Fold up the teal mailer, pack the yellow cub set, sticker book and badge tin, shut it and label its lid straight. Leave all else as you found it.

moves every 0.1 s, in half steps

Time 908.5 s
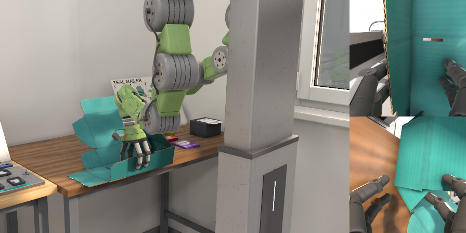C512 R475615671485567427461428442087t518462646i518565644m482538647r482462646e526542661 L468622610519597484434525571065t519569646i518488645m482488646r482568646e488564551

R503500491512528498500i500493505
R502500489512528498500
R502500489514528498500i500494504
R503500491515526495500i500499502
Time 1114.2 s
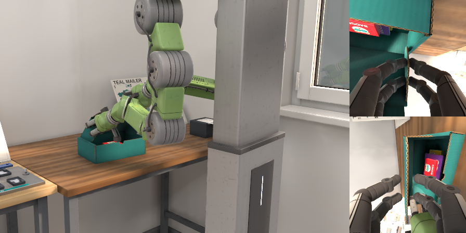C512 R455577651446554565534584458018t518483646i518517647m482517647r482483647e564549627 L420598646439548563432509427000t518507647i518492646m482491647r482506646e492568537

R489510516t500505500i500495500m500494500r500506500e472522493 L500500498498510498500t500501500r500501500e506496499
R489510516t500505500i500495500m500494500r500506500 L497500496498518498500t500501500i500498500m500498500r500501500
R494508511i500495500m500494500r500506500 L499498496498516500500t500502500i500497500m500498500r500502500
R497504505t500505500i500495500m500494500r500506500 L503496495497508505500t500506499i500494500m500494500r500506500
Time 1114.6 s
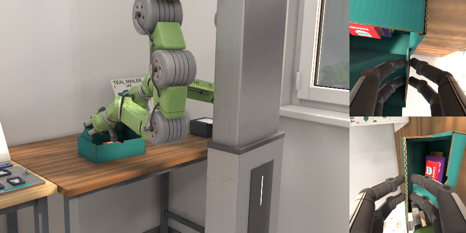C512 R452578654449555566533584457007t518488646i518512647m482510647r482489647e560552626 L420598646445549568425507434005t518511648i518490646m482488647r482508646e493568537

Rt500505500i500495500m500494500r500501500 L508490490497504505500t500513498i500489500m500489499r500512500
R502500500i500495500m500495500 L512486478494502503500t500518498i500484501m500484500r500517501
Rt500499500i500495500m500498499r500499499 L511486445479498498500t500520498i500481500m500482500r500520500
Rt500503498i500496498m500495497r500506497 L500486419462490493500t500516500i500482500m500482500r500519500
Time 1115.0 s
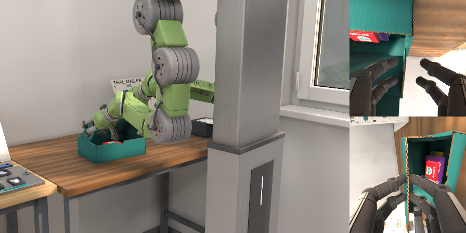C512 R452578654449555566534584457001t518490647i518507647m482507647r482489647e560552626 L422596638445556562425500434042t518531646i518473647m482472647r482526646e496566534

Rt500507497i500493496m500490495r500512496 L456488427459480487500t500508501m500489500r500513500
Rt500510496i500491495m500488495r500515495 L414492452464474482500m500495500
Rr500513495 L417496490476486468500i500498500
Ri500490495m500488494 L443498520490504453500
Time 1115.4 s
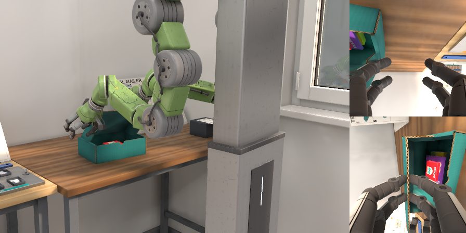C512 R452578654449554566533584457000t518492646i518507646m482506647r482492647e560552626 L408595630452577542432498427056t518536647i518464647m482464647r482536647e490565545

Rt500507497 L464498537499518447500
L476496539503522447500
L481496540505522446500
L481498542507522446500
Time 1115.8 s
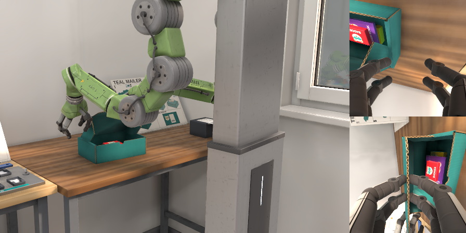C512 R452578654449554566533584457000t518492646i518507646m482506646r482492647e560552626 L404596638492587549427528438056t518536647i518464647m482464647r482536647e471561561

L481500542506524444500
L481500540507524446500
L481502540507522446500
L483502542505522448500
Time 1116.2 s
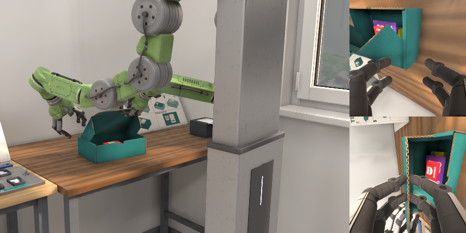C512 R452578654449554566533584457000t518492646i518507646m482506646r482492647e560552626 L400596647534579551435559452056t518536647i518464647m482464647r482536647e448550574

L491500540504518457500
L498502537504514465500
L504504536503512469500
L523502541502508479500
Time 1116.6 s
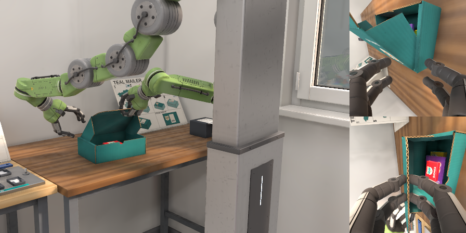C512 R452578654449554566533584457000t518492646i518507646m482506646r482492647e560552626 L401597655559565547448576461056t518536647i518464647m482464647r482536647e428535585

L547504545503504491500
L545508535500500498500
L523502516500500500500
hold
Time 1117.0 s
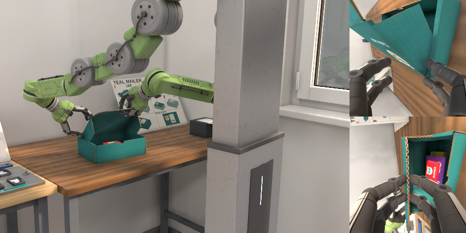C512 R452578654449554566533584457000t518492646i518507646m482506646r482492647e560552626 L408598661561564547449577462056t518536647i518464647m482464647r482536647e429534590

hold
L502508498
R500500502 L506518499
L506522499
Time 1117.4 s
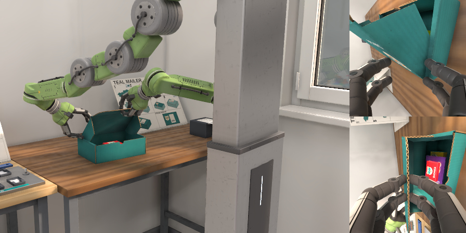C512 R452578654449554566533584457000t518492646i518507646m482506646r482492646e560552626 L408601661561564547449577462056t518536647i518464647m482464647r482536647e429535590

R499504504502502502500 L502522500
R500518502514502510500 L502522500
R502532500526500520500 L504522499
R502540500531498523500 L506520499t500505501r500505501
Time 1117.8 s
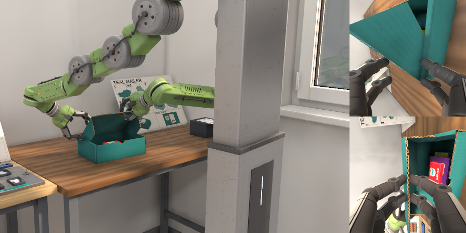C512 R453582654445541573525591468000t518492646i518507646m482506646r482492646e561554627 L407603661561564548449577462053t518530646i518460647m482464647r482530645e427533591

R498542502528498521500 Lt500508501i500504500r500507501
R493542505526500520500 Lt500510502i500505500r500509502
R489538508524500520500 Lt500511502i500506500r500510502
R486536511524500520500 Lt500512502i500507500r500511502
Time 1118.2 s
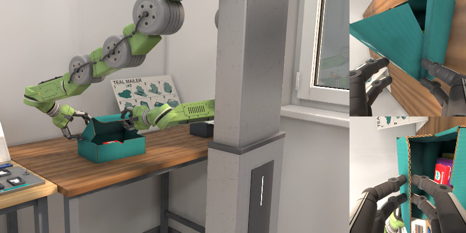C512 R453588655440517578511598486000t518492646i518507646m482507646r482492646e562559628 L407603661560564548449577461053t518530646i518461647m482464647r482530645e427533591

R482536513524500518500 Lt500513501r500512502
R480534516524500518500 Lt500514501i500507499r500513502
R481532518521500517500 Lt500515501i500508499r500514502
R479528520521500517500 Lt500515502r500514502
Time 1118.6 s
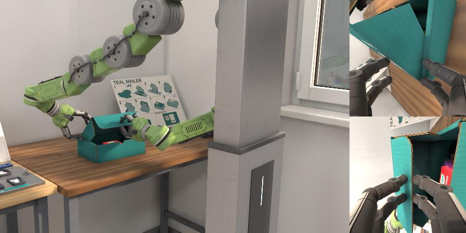C512 R451594657439495579497600504000t518493646i518509647m482509647r482491645e557564626 L407603662560564548450577461054t519532646i518462647m482464647r482532646e427533591

R479526520519500515500 Lt500516502i500508499r500515502
R482518515512500508500 Lt500517502r500516502
Li500508499r500516502
Lt500518501i500508499r500517502
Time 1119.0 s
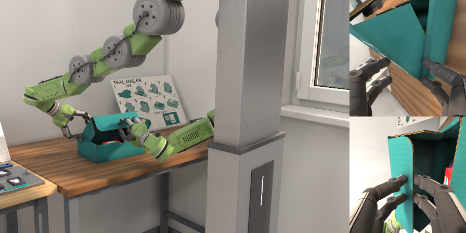C512 R450596658439484578490599513001t518493645i518510648m482509648r482491645e552567625 L407602662560564548449577461054t519533646i518463647m482464647r482533646e427533591

Rt500505498m500484493r500512497 Li500508499r500517502
Rt500504498i500489495m500488495r500509498 Lt499519501i500509499r500518502
R495498505497500496500t500501499i500496498m500496498r500503499 Lr500518502
R500494502497498496500t500499500i500501500m500501500r500499500 Lt499520501r500519501
R501498504495498497500t500499500i500502500
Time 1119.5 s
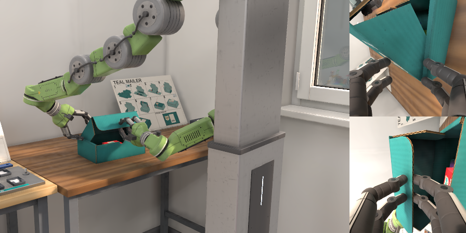C512 R450595658438485577491599512002t519493645i518510648m482510648r482491645e554567625 L407602662560564548449577461054t519533646i518463647m482464647r482533646e427533591

R497506507493500495500t500498500i500502500m500502500r500497500 Lt499521501r500520501
R495514507486500490500t500497500i500503500m500503500r500497500 Li500509499r500521501
R495516507479500483500t500494500i500507499m500507499r500493500
R495518507469500475500t500487501i500511500m500512499r500486501 Lr500522501
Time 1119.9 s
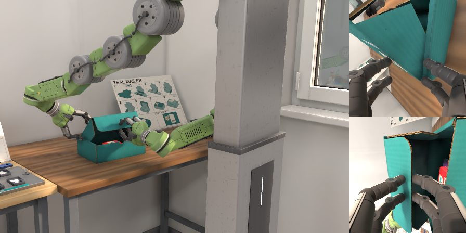C512 R450597658437496578498600504009t518488645i518514647m482513648r482486646e556566626 L407602662560564548449577461052t519533646i518465647m482464647r482533646e427533591

R495518507460502467500t500480501i500514500m500515499r500479501 Lr500523501
R495518507453502462500t500474500i500517500m500517500r500474500 Lt499521500
R495520505451500462500t500482500i500514500m500515500r500474499 L508524497496502503500r500523501
R492524503456500467500t500494500i500509499r500478498 L513526502486502515500t499521500i500506499r500524501e541546493
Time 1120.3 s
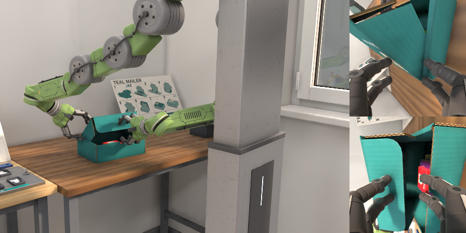C512 R451602659441534573522594474049t518463646i518528647m482530647r482464645e560560626 L407602662560565548449576460053t518534646i518465647m482464647r482534646e428533591

R491528504465500474500i500508500r500483499e491488495 L519530505477502529500e564560493
R494532503474500480500t500504501i500512501 L521530506473502533500t500497500r500526500
R498532500481500487500t500502500i500514503m500502500r500502502 L521530506473502531500t501485500
R502534498491500494500i500515504r500506503 L519530505477502529500t501484500r500527500
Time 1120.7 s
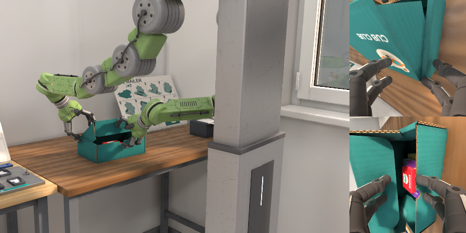C512 R451608658448555565535583457046t518465647i518527645m482535647r482454644e558558625 L409603663543583536434556450064t518546647i518466646m482464647r482533646e439542591

R501528496500500500500 L517532503478502524500i500504500r500527500
R506524489505500503500r500505501 L514532501478500522500t500496500i500503501r500528501
R507520484505500505500r500504501 L514534501478500522500i500502501r500528501
R505506485 L514536501478500524500i500500501r500528500
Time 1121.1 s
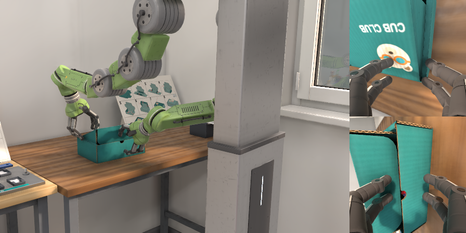C512 R453613655447553566534585459053t518466646i518535647m482535647r482465646e559560626 L410605664527594523426535443052t518537646i518469645m482464647r482534646e446544594

R501490486 L512538500476500525500i500499502r500529500
R498482488 L512538500476500525500i500497502
R496482489t500497501 L510534500480500522500i500496502r500508500
R499488492 L511524502483500521500t500494499i500508499m500509498r500487500
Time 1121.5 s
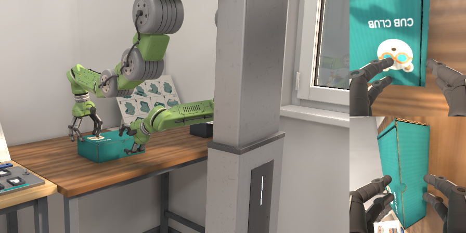C512 R453611652447553566534585459053t518465646i518535647m482535647r482466647e560559626 L411609665509599508421512440054t518538647i518468646m482464646r482560646e451545597

Rt500499500e498490500 L508518501485500519500t500491499i500509498m500510499r500481500e516506507
Rt500501500 L508522499486500515500t500492499i500508499m500509500r500486500
L506524497488498512500
Lt500492499i500506500m500507501r500496500
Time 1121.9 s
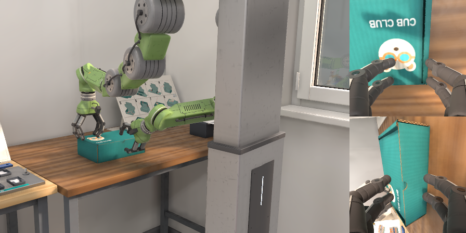C512 R454610652447553566533585459054t518465647i518535647m482535647r482466647e560558626 L413608666499600502420500440049t518537646i518472645m482468644r482542647e454545600

L499526492492498503500i500502501r500496500
Lt500492499i500506500m500507500
R496500501 Lt500492499i500507499m500508500r500496499
hold
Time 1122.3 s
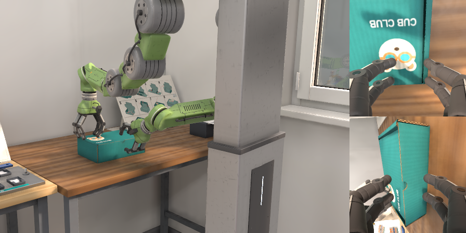C512 R454610652447553566533585459053t518465647i518535647m482535647r482466647e560558626 L413608666498600501420499440045t518534646i518473645m482469644r482540647e454545600

Li500506500r500497500
R494502501 Lt500495500i500500501m500506501r500501500
R492502503 Lt500497500i500496502m500504502r500504501
Lt500498500i500495501m500503502r500505500
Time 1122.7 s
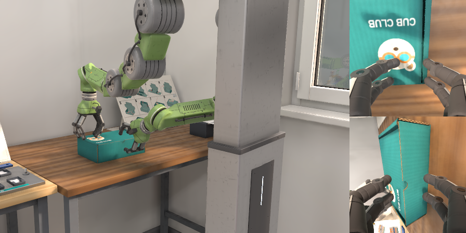C512 R454610652447553566533585459053t518465647i518535647m482535647r482466647e559558626 L412608666498600501420499440038t519533646i518479644m482468644r482539646e454545600

Lt500499500i500494502m500502502r500505500
Lt500502500i500488502m500499502r500501500
Li500488502
R500494502507500507500t500505500i500495500m500495500r500505500 L501520494t500492499i500504500m500512501r500491500
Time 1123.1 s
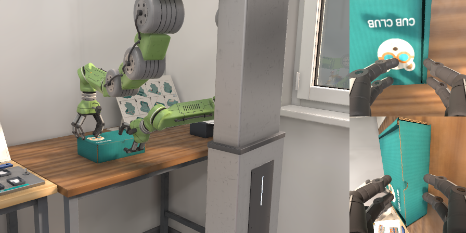C512 R453610652447553566533585459053t518465647i518535647m482535647r482466647e559558626 L412608665498600501420499440041t519533646i518476644m482467644r482543647e454545600

R507476507526500522500t500510500i500490500m500490500r500506500 L503500493t500482496i500518495m500525496r500478497
R521466515536506532500t500505500i500493500m500495500 L503480491494502501500t500482496r500479496
R535470526530518529500t500506500i500494500m500494500r500506500 L501460494498510500500r500485497
R547484538513530518500t500502499i500497499m500497499r500503499 L501452496500520502500t500491499i500510498m500511498r500490498
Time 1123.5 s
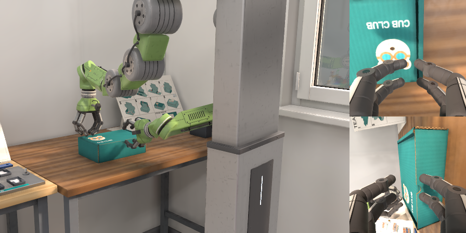C512 R456605655442532575518595474039t518472647i518528647m482528647r482471647e562560628 L412606665498600499419498441011t518517643i518491641m482487641r482524644e455544599

R557508545490542500500t500511497i500486496m500485496r500514496 L503464491502534502500t500492500i500508499m500509499r500492499
R552522543474542488500t500501499i500498499m500498499r500502499 L502480489504538501500t500506504i500491507m500491506r500503503
R529516525480526491500t500508498i500488497m500488497r500513497 L499492492502524500500t500504504i500491507m500493506r500500504
Rt500497502i500505502m500505502r500496502 Lt500502503m500494505r500495503
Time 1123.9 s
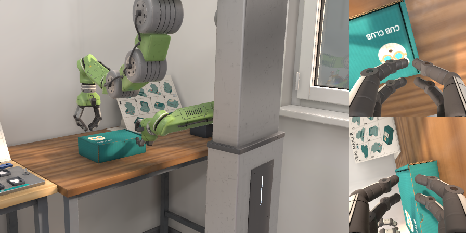C512 R467606664464539585510592462025t518478645i518520645m482520645r482479645e561560627 L412599663497600502408498461010t518517645i518490645m482488645r482521645e455545598

Lt500498501
Rr500494502 Lt500496500r500495500
Lt500495498i500508497m500507497r500493497
R504500499500502500500t500499500i500501500 L502498498500502500500t500499500i500501500m500500501r500498500
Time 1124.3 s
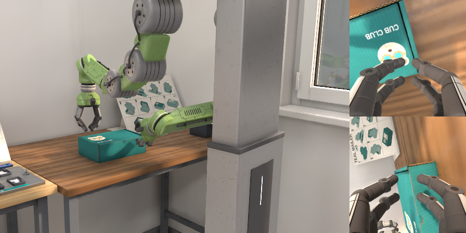C512 R467607665465539585510592462031t518477647i518524647m482523647r482477647e561560627 L412599664498600502408498461008t518513646i518489646m482489646r482513646e455545598

R514504508491510497500 L502496498502510500500t500495498i500509496m500509497r500490497
R526510518484518493500 L501494496502518502500t500488495i500518491m500518492r500481492
R533512525480522491500 L501494496502522502500t500499500i500501500m500502499r500499500
R535514526478526492500 L502492498502526502500t500504502i500492503m500494502r500505502
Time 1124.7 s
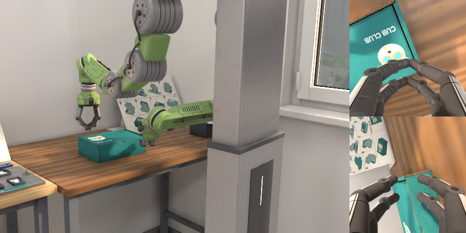C512 R471609668476548584509587452032t518476647i518524647m482524647r482477647e560559626 L412598663497600503404498472000t518508644i518496643m482495644r482506644e455545597

R541516527468534493500 L501490494502534500500t500504502
R547518526460544495500 L501486492504542499500
R549518526455548496500 L501486492504548501500r500502501
R549518524453548496500 L500486490504550501500
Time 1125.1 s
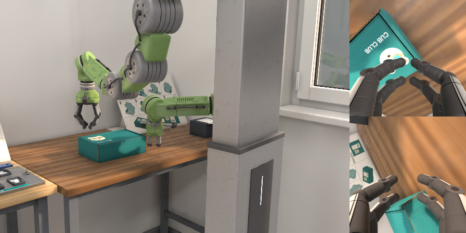C512 R481613674501570571495571430032t518476647i518524647m482524647r482477647e557557624 L412596663498600506400498501008t518512646i518488646m482489646r482511646e456547595

R547516522453546496500 L498486490504548501500
R544514521453546500500 L499484492504548501500
R539510515452546506500 L499484492504548501500
R534506510453546510500 L501484492506548501500
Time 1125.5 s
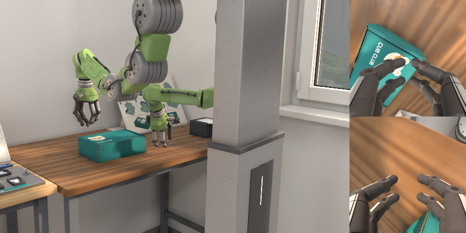C512 R491617677519590539468543416032t518476647i518524647m482524647r482477647e551554625 L411593661500600510407497536008t518512646i518488646m482489646r482512647e455548593

R532504507453546512500 L500486490504548501500
R529502505453546512500 L498486490504546501500
R525500506454544516500 L499492494502530500500
R522498508457544520500
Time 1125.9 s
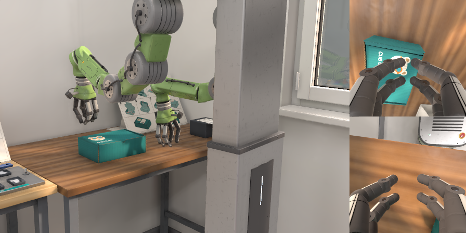C512 R497618678516599500438510422032t518476647i518524647m482524647r482477647e546551628 L411591660503599513422495562008t518512646i518488646m482489646r482512647e454548592

R516496509459544523500
R512492508460546527500
R511492506463546529500
R512490508463546531500
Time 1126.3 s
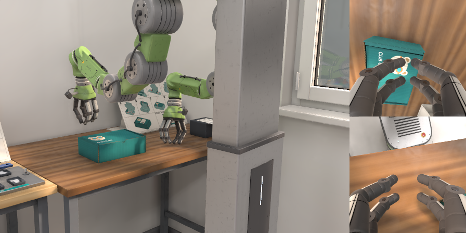C512 R499617679496596472419480445032t518476647i518524647m482524647r482477647e545548633 L411591660503599512422495563008t518512646i518488646m482489646r482512647e454548592

R510488512468546534500
R507486519472546536500 L502498498
R506484523474546537500
R507482525476548539500
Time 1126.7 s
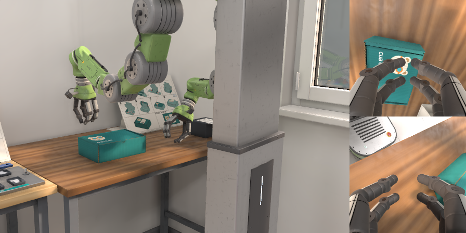C512 R500614683456579458417447486032t518476647i518524647m482524647r482477647e548547637 L411591660503599512422495562008t518512646i518488646m482489646r482512647e454548592

R511482528481550540500
R514482532485550539500
R522480543491550538500
R531478551497552539500
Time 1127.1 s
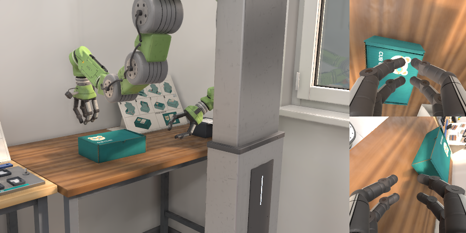C512 R501610690426560469434427518032t518476647i518524647m482524647r482477647e551548635 L411591660503599512422495562008t518512646i518488646m482489646r482512647e454548592

R538478556501554538500
R545480557502554536500
R564480564512554534500
R584482570522554531500
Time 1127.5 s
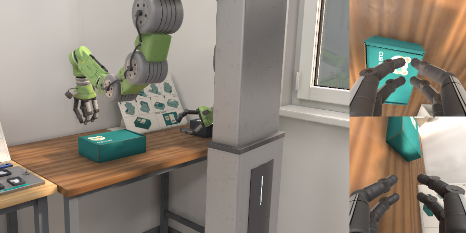C512 R511604705406533508472412537032t518476647i518524647m482524647r482477647e553551632 L411591660503599512422495562008t518512646i518488646m482489646r482512647e454548592

R598484574525554528500
R606488570529554525500
R614492561534548520500
R623496549537542514500
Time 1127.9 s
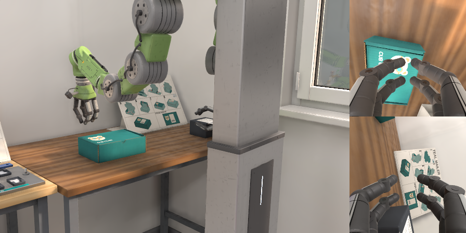C512 R534601721412510547502403523032t518476647i518524647m482524647r482477647e556556634 L411591660503599512422495562008t518512646i518488646m482489646r482512647e454548592

R627498542538538509500
R623504539536534508500
R603520545526530499500
R575534546515524491500
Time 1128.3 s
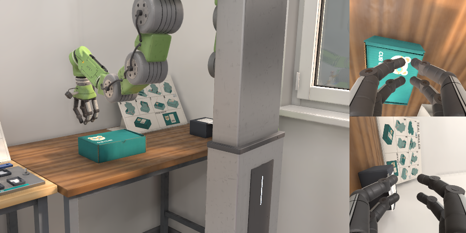C512 R559602731426491567510401497032t518476647i518524647m482524647r482477647e567560643 L411591660503599512422495562008t518512646i518488646m482489646r482512647e454548592

R540528529505514491500
hold
R498500498499502496500
hold
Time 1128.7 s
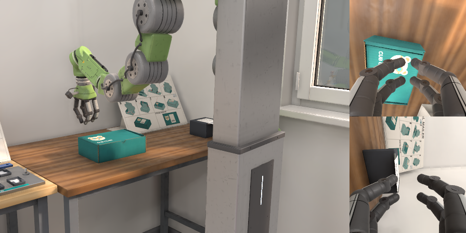C512 R565606736431492571506400495032t518476647i518524647m482524647r482477647e570560646 L412591660503599512422495562008t518512646i518488646m482489646r482512647e454548592

hold
hold
hold
R504498497
